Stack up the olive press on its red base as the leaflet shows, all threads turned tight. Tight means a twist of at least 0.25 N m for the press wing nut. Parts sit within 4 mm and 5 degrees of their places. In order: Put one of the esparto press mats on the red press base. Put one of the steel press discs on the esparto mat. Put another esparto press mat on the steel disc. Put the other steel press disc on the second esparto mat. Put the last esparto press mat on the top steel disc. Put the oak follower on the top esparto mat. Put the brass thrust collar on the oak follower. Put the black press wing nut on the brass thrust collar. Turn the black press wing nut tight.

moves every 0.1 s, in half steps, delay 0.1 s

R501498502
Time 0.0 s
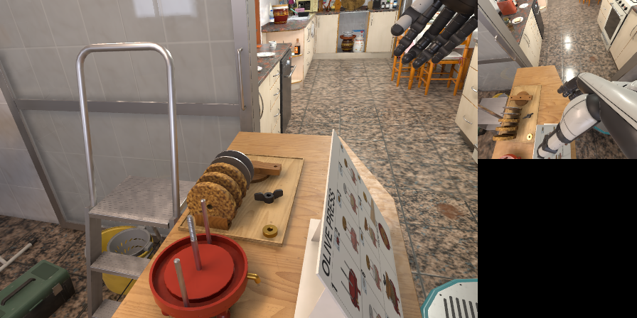C528 R580529416434575500547541578136t521485675i530648677m506649678r482650673l460647646e706495415

B502504500
B507514500
B514526500
B520538500
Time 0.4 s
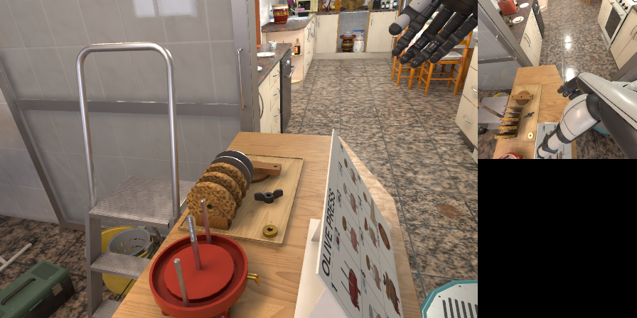C528 R577529414434575500547541578136t521485675i530648677m506649678r482650673l460647646e704495413

R497502497 B525546500
B527550500
B527551500
B524546500
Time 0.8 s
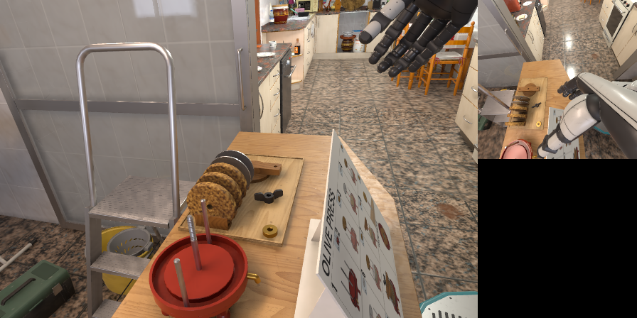C528 R558529399434575500547541578136t521485675i530648677m506649678r482650673l460647646e687495400

B521540500
B515530500
B508517500
hold
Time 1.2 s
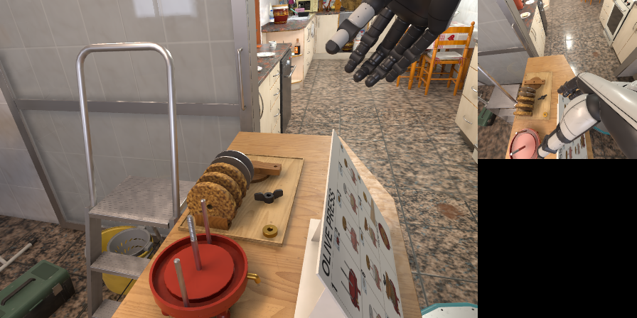C528 R544529387434575501547541578136t521484675i530648677m506649678r482650673l460647646e672495387

hold
hold
hold
R500498500
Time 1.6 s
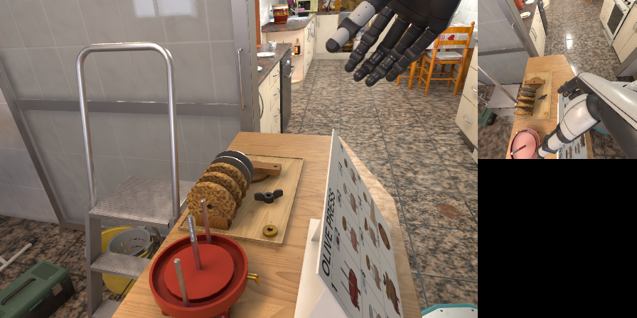C528 R545529388434575500547541578136t521484675i530648677m506649678r482650673l460647646e671495387

R503490503e500492500
R503474503e500476500
R501458502e500462500
R501450502e498458499
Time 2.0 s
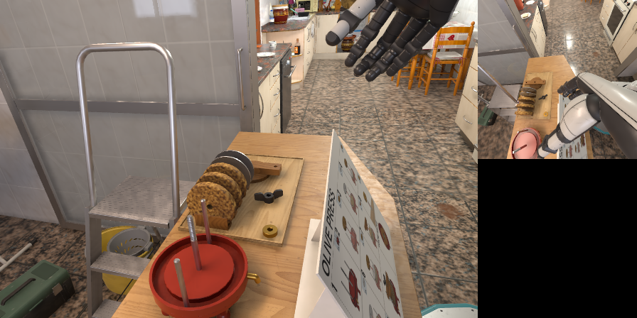C528 R545525388434575500547541578136t521484675i530648677m506649678r482650673l460647646e671493386

R503450503e498460499
R502454501e498460499
R502468501e502460501
R501484502e504470501
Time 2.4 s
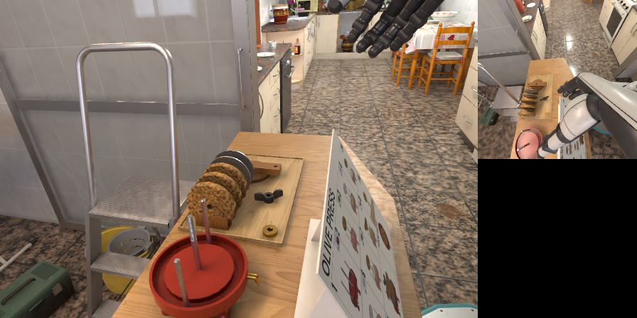C528 R545515388434575500547541578136t521484675i530648677m506649678r482650673l460647646e670484386

R503496503
hold
hold
hold
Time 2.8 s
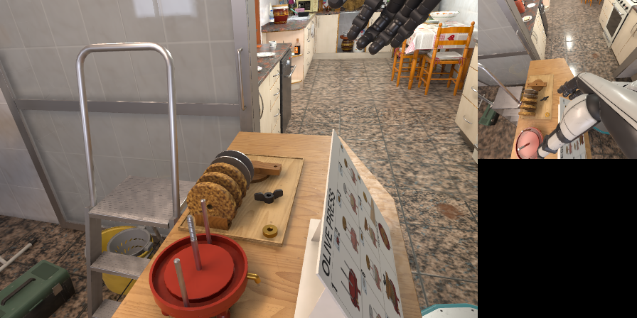C528 R545514388434575500547541578136t521484675i530648677m506649678r482650673l460647646e671480387

hold
Rr500499500
Ri502500500m501500500r500474501l501492504
Ri503500500m502500500r501432485l504456509
Ri503500500m503500500r503413443l509416484
Rr503442428l509421443
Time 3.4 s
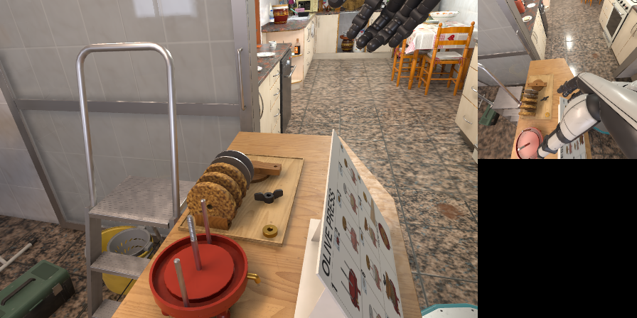C528 R545514388434575500547541578136t521485675i532648677m507649678r482616672l462631653e671480387

Rr502480442l507459436
Rr501498480l501494458
Rr501500497l500502490
R499500504500498500500t500502501i500495501m500498500r500500497l500502495
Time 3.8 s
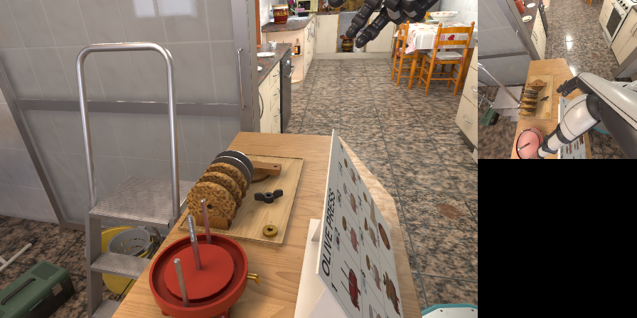C528 R545514388434575500547541578136t521484675i533648677m509649678r486557597l470554590e671480386

R479508513501484490500t500507501i500489501m500492500l500501497
R460518523500466479500t500513501i500486500m500488500
R448526528499456475500t500514501i501489500m500488500
R450528529499452475500i501489500m500488500
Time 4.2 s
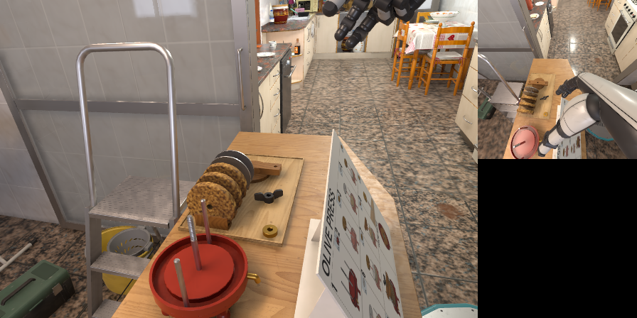C528 R541516389441580492540537584127t521490676i533636678m509641678r486557594l469555585e667480386

R455528526501448477500i500487500m500488500
R458526521500448479500t500500498i500488500m500488500
R463526520498448479500t500501498i500488500m500488500
R463528518498446480500t500508499i500488500m500488500
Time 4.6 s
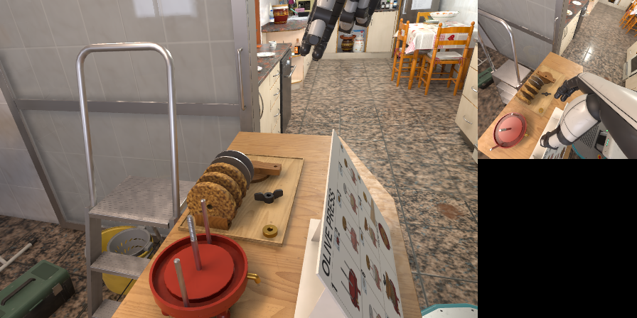C528 R531524394465590473513533594101t522501677i534621678m509626678r486557594l469555585e654482386

R464530516496444484500t500511500i500488500m500488500
R466530515496444486500t500512500i500488500m500488500
R468530515495444488500t500512500i500488500m500488500
R469532514495444488500t500511500i500488500m500488500
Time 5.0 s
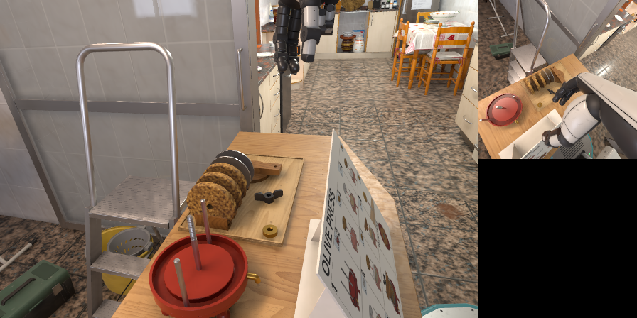C528 R524531396494592461478537590075t522512677i534606678m509610678r486557594l469555585e641487389

R469534512495442490500t500511500i500488500m500488500
R470534510494438494500t500511500i500495500m500488500
R474534511494438498500t500511500i500496500m500495500
R474536509494438500500t500512500m500495500
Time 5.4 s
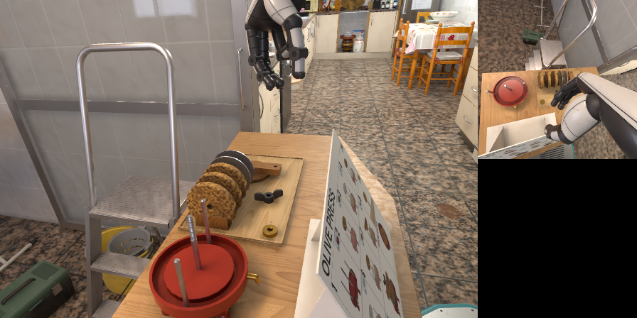C528 R518538399520590460445544571046t522526677i534591678m509594678r486557594l469555585e628494393

R472538508493436502500t500512500
R473540506493434504500t500502499i500498499
R475540505491434508500t500510498i499494499m500494498r500501497l501500498
R477540506492434512500t500504500i499500500m501500500r500501500l501500500
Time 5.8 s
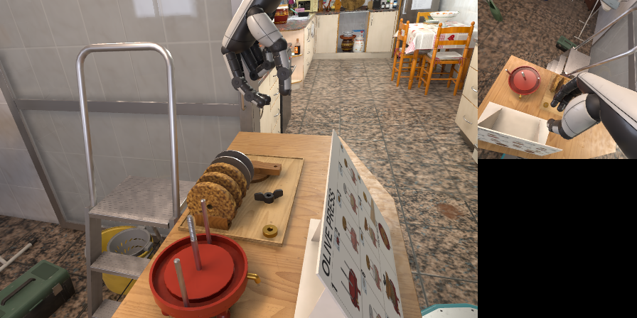C528 R513547401539588471418547534030t522539677i534589678m509590678r486557594l469555585e617503398

R479542506493432517500t500503501i500502501
R479544506494434519500t500499500i500502500m500502500r500500501l500500501
R479546506495436524500t500501500i501501500m500501500
R479546506498436529500
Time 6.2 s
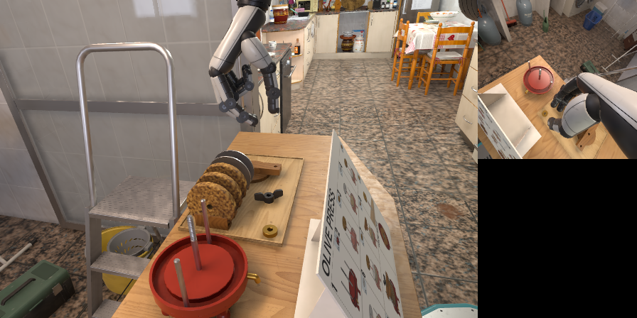C528 R508557403541591488409539486025t522542676i533589678m509589678r486557594l470555585e611509401

R481550507499438531500
R483550509500440534500
R482554511503442539500
R480554511506446542500
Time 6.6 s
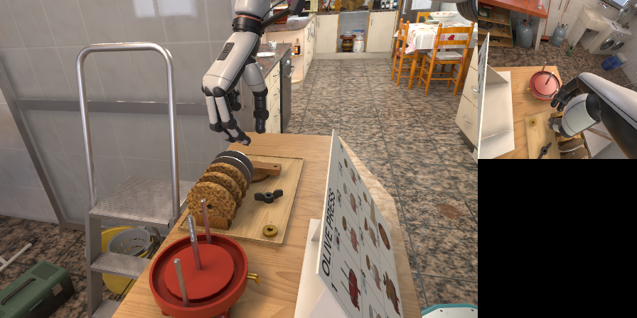C528 R502569406523597503420521443024t522544676i534589678m509589678r486557594l470555585e612509403

R480554511509452540500
R479560513513454541500
R477562514514458542500
R473564515515462540500
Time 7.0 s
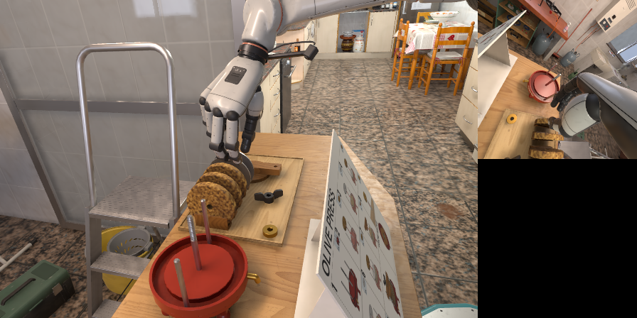C528 R495582409490599513444505417024t522544676i534589678m509589678r486557594l470555585e616505404

R470560516517468534500
R472556517516476530500
R484534512509486517500
hold
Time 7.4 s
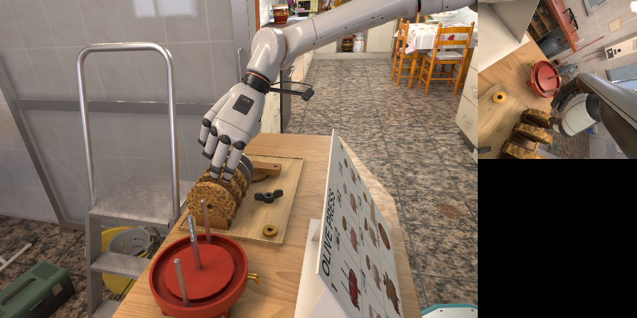C528 R487595412461590519465505406024t522544676i534589678m509589678r486557594l470555585e615506406

hold
R502496499499500502500
hold
hold
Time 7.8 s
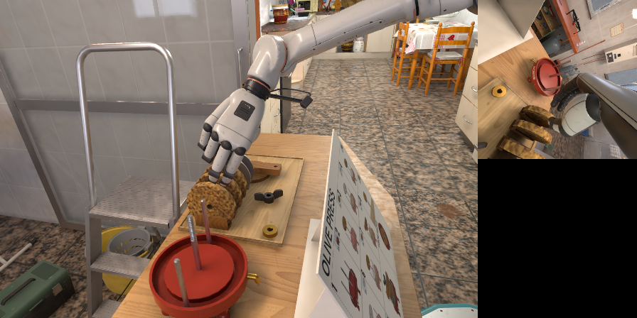C528 R486597413458589519467505406024t522544676i534589678m509589678r486557594l470555585e615507406

hold
hold
hold
R506496500
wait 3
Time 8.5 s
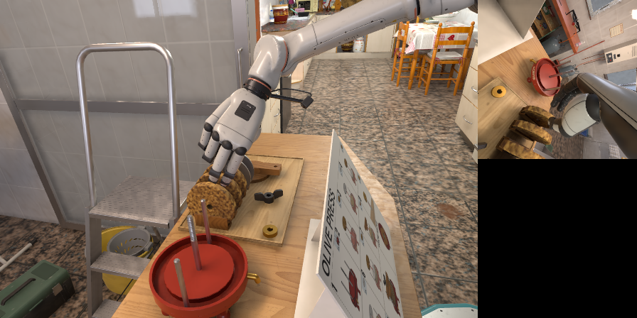C528 R486596413458589519467505406024t522544676i534589678m509589678r486557594l470555585e615506406

R499518498
R495536494500498500500
R492542498
R491532503
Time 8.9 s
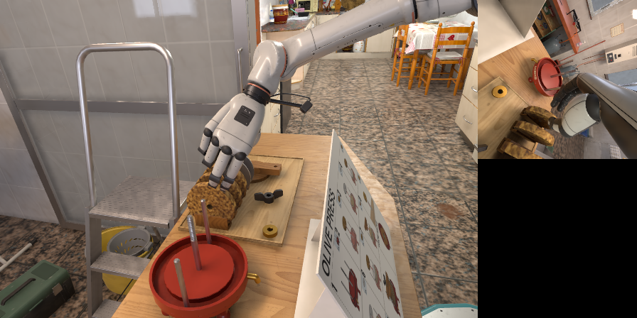C528 R486601412458589519468505405024t522544676i534589678m509589678r486557594l470555585e613508406

R490524505
R492522506
R496512505
hold
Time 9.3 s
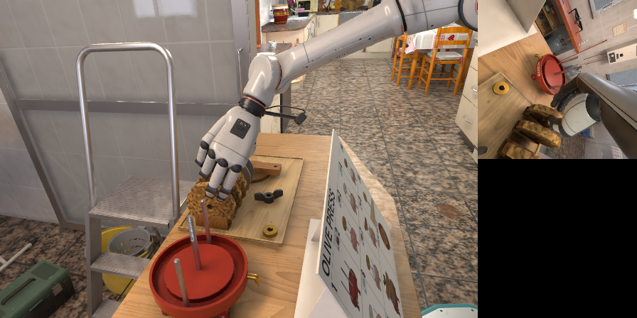C528 R483607413458589518468505405024t522544676i534589678m509589678r486557594l470555585e610512407

R502496501
hold
Rt500502500i500498500m500498500
Rt500504500i500495500m500495500
R502500501
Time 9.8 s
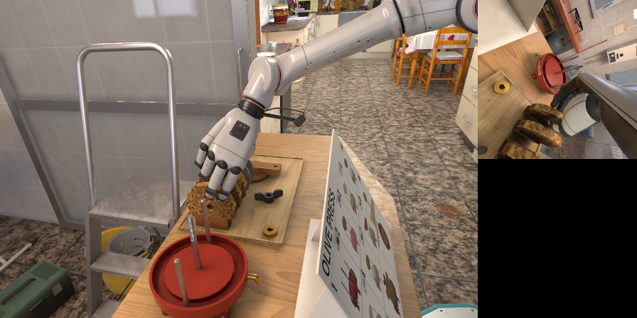C528 R483608413458589518468505405022t522545676i534588678m509588678r486557594l470555585e610512407

Rt499504500i500495500m500495500
R500500500t499500500i500495500m500495500
R499500502i499500500m499500500
Rt501512496i499496498m499496497r500500498l501500498
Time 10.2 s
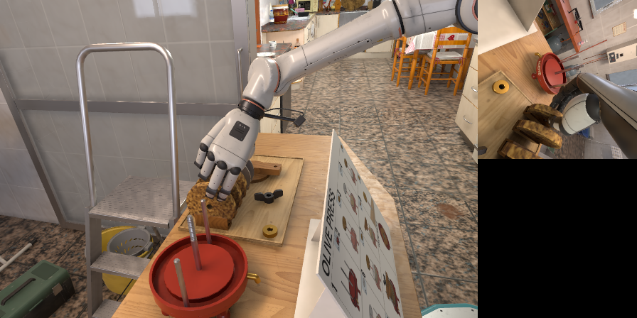C528 R482608413458589518468505405015t521546677i534582678m509583678r486557594l470555585e610513407

Rt503525492i498492496m499492495r500500496l501500496
Rt504532488i497486495m499486494r500500496
Rt503529489r500500496l501501496
Ri498485495r500500496l501501496
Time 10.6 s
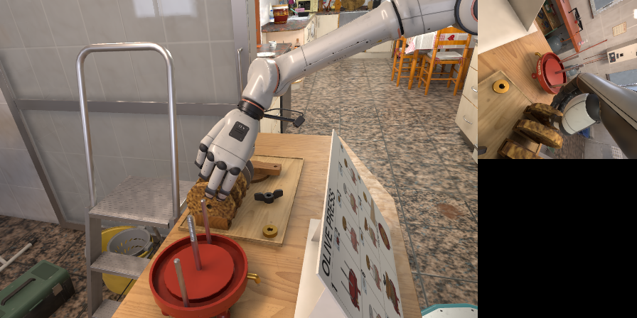C528 R482608413458589518468505405011t521550675i533583677m508583677r486557590l470556581e609513407

R502494501m500487494r500501496
R504470501r500501496l500501497
R504442501r500501496l500501497
R504416501497504497500
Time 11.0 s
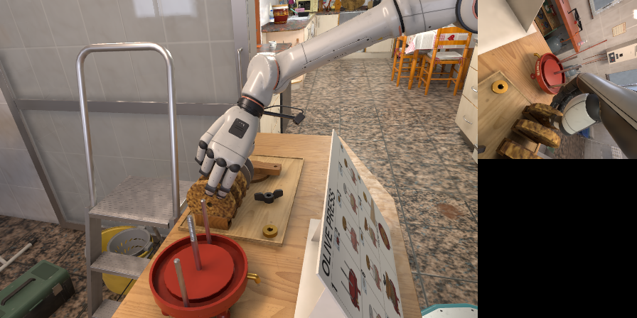C528 R482605413458589518468505405011t521550676i534582678m509582677r486558585l470557577e610512407

R502408501492510493500r499501496l500501497
R498408501479524485500
R497418503467538477500
R494430505463544472500r500502499l500501499
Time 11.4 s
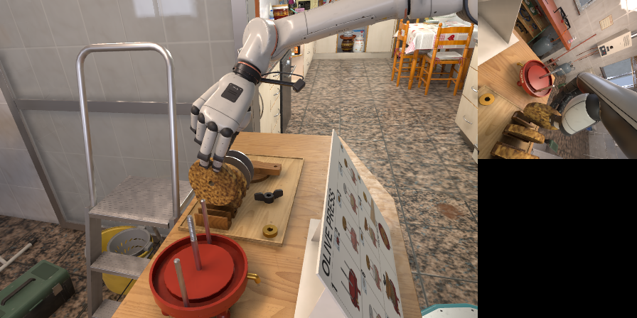C528 R482586413468594513456497410011t521550675i534582678m509583677r486558581l469558573e612510407

R497440503463544472500
R497454503463544472500
R497460503461546471500r500502499
R498470501461546471500
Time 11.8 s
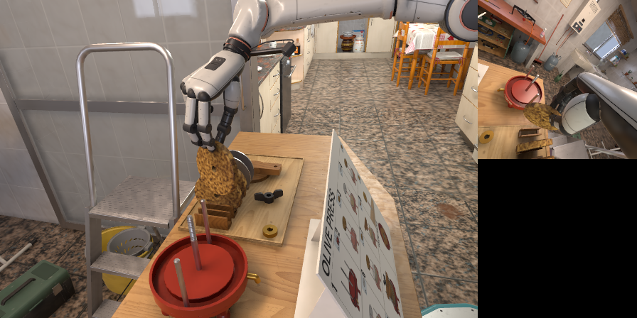C528 R482574413491599492427488433011t521550675i534582678m509582677r486560580l469559573e608516411

R498474501463546472500
R499480502463544470500
R500484500461544469500
R500490500461544469500
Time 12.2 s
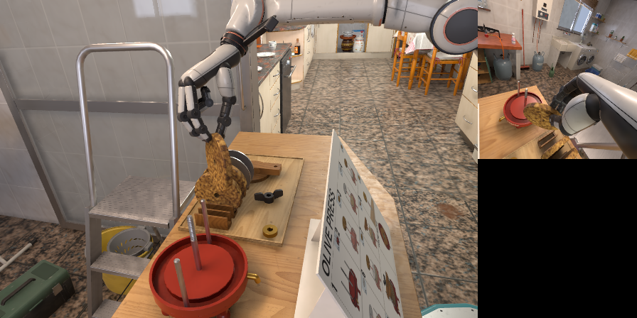C528 R482569411506593464406493466011t521550675i534582678m509582677r486561579l469559572e605522414

R502490499461544469500
R503494497463544470500
R504498495463542470500
R504502493462542468500
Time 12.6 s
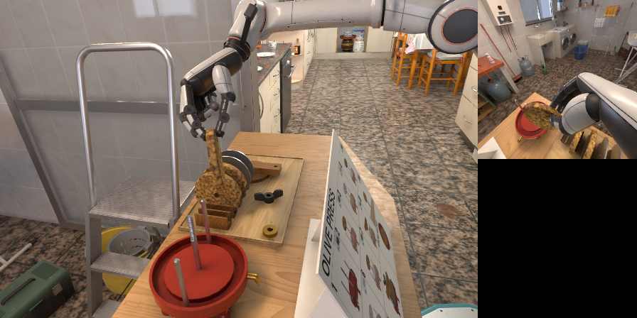C528 R482567409509576436401511499011t521550675i534582678m509582677r486561579l469559572e606522416

R504504493462542466500
R508506488462542466500
R508508486464542466500
R509510484464542466500
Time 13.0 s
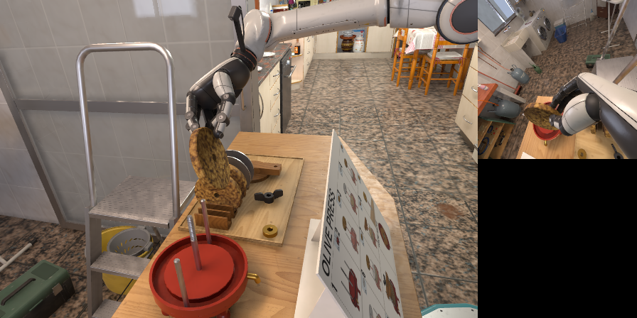C528 R482568405501552415411540523011t521550675i534582678m509582677r486561579l469559572e609518416

R508512481464542466500
R509516478462540466500
R509518476462540466500
R511520472463540464500
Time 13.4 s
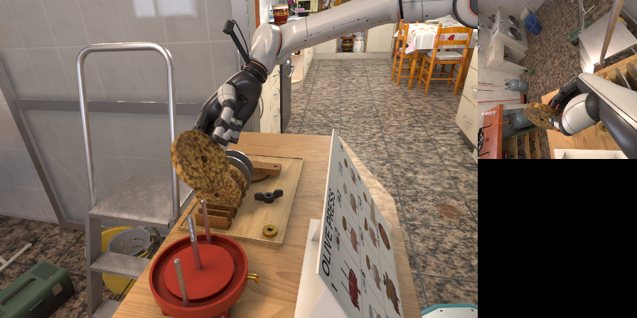C528 R482570401483528406434568532011t521550675i534582678m509582677r486561579l469559572e613511413

R512520466463540464500
R512526462463540464500
R511528455463540464500
R512532447464538462500
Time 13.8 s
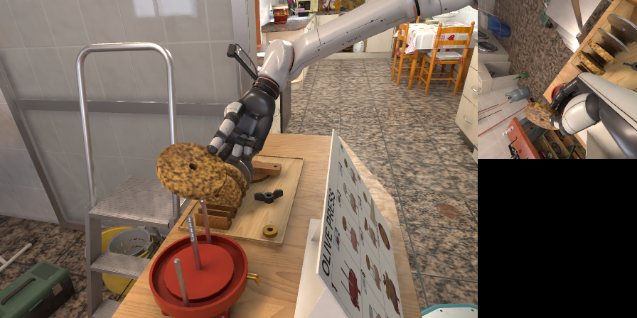C528 R483575393458509410466591525011t521550675i534582678m509582677r486561579l469559572e617505409

R514534441463538464500
R512536439466534467500
R509532442473526473500
R506518466486514485500
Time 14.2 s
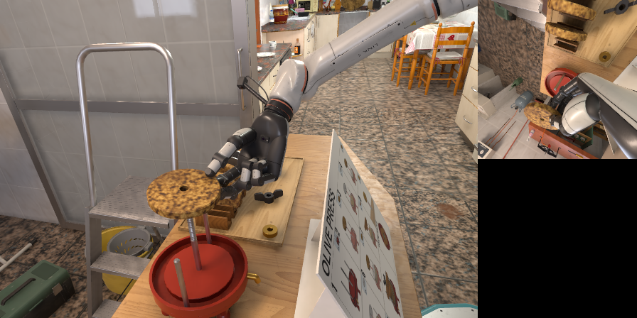C528 R484582381435500424495600504011t521550675i534582678m509582677r486561579l469559572e620501403

R505504489
hold
R503496503500498500500
hold
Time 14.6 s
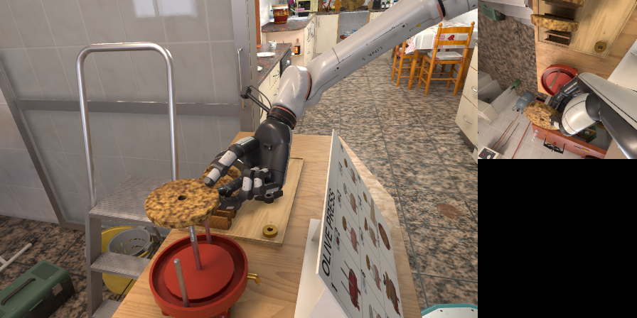C528 R484584378432500427500600501011t521550676i534582678m509582677r486561579l469559572e620501401

hold
R509508497
R516520494
R513524498
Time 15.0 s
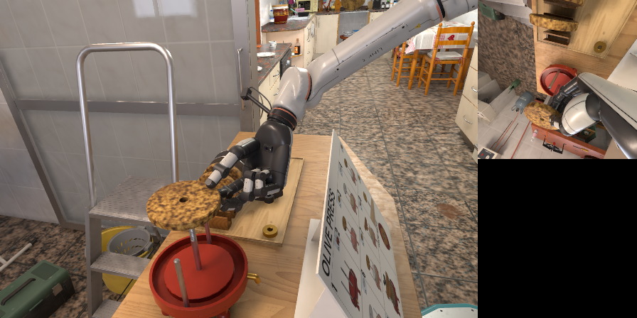C528 R485586377433500426500600501011t521550676i534582678m509582677r486561579l469559572e620501401

R506522500
R504522501
R504524501
R503524503
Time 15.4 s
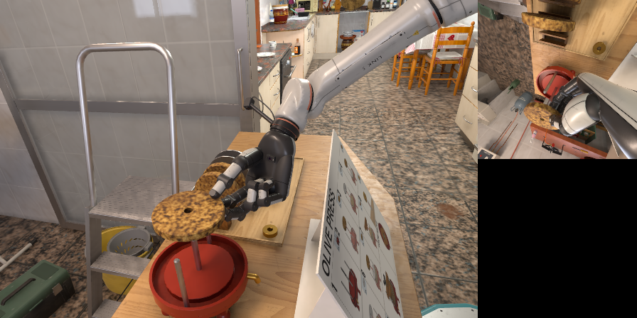C528 R486591377433500426500600500011t521550676i534582678m509582677r486561579l469559572e619502401

R502520501
R502510501
hold
hold
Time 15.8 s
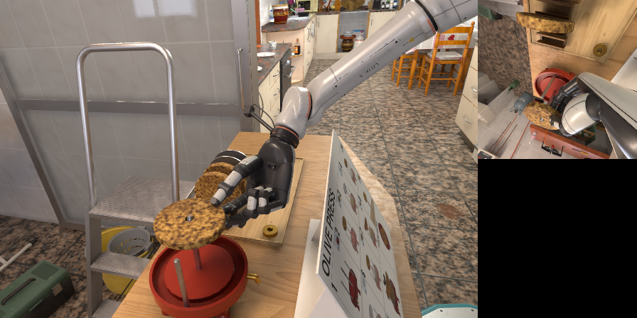C528 R486595377433500426500600500011t521550676i534582678m509582677r486561579l469559572e617504402

Rt504527490i496485494
R502498501501500498500t503521493i497489496m499490496
R498504499506500494500t501507498i499496499m500497499
R492510498512500489500t500499500i501500500m500501500
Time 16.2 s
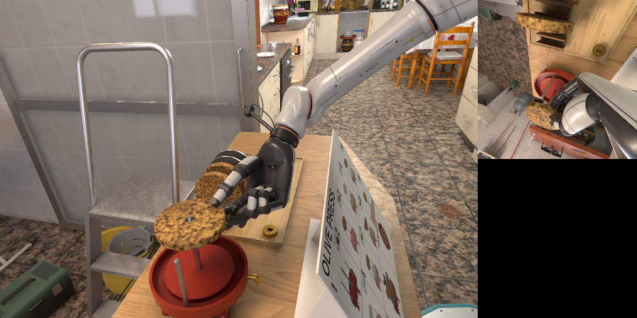C528 R485596377433502426501600501011t522550676i533583678m509582677r486561579l469559572e617504402

R487514496520500483500i501501500m500502500
R483518495523500478500t500499500i501502500m500502500
R484522491526502477500t500499500i500502500m500502500
R488524490526502477500t500495500i500506500m500506500r500499502l500499502
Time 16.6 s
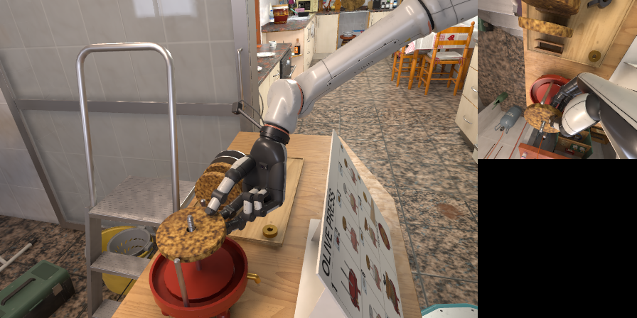C528 R483601377435522428515597516016t521548676i535585678m509585677r486561579l469559572e615505399

R493522489526500477500t500493500i499507500m500507500l500500504
R494524492528500477500t500495501i499507500r500497508l500499505
R495524494528502477500i499504500m500501501r500498505l501497508
R495522494525502478500i500501500r500496506
